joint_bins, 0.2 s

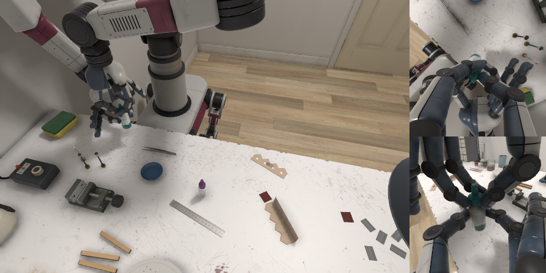R joints 112 -7 14 127 -38 89 65, 450 36 106, 58 79 -21, 81 -59 0, 19, tips 0 -20 144, 23 86 142, 0 18 146, -23 86 142. L joints 106 22 77 112 92 78 43, 453 33 140, 1 0 -100, 70 -72 0, 13, tips 0 9 143, 23 2 143, 0 -21 146, -23 -85 142. Torso joints 181. Camera 884 408 588, -64 -18 -75, -26 97 -1

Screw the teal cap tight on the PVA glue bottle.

129 128 128 129 128 128 128 10 128 128 128 128 128 128 128 128 128 128 128 128 127 129 130 129 129 131 59 0 128 128 128 128 128 128 128 129 127 128 130 129 127
